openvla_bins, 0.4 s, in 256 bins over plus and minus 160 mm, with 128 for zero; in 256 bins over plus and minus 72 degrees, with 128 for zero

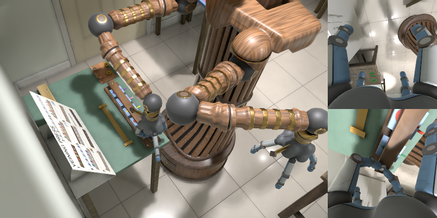R -64 132 1498, -6 56 83, 97 -18 19, 15, tips 0 -17 163, 137 0 165, 0 18 163, -137 0 164. L 456 195 1154, -5 56 83, -95 -29 13, 195, tips 0 110 179, 110 0 179, 0 -110 179, -110 0 179. Camera 1383, 6 -56 -83

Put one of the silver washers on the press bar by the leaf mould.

128 128 128 128 128 128 32 128 123 127 130 128 126 128 133 128 126 128 127 128 128 128 128 128 128 255 128 128 128 128 128 128 128 128 128 128 128 128
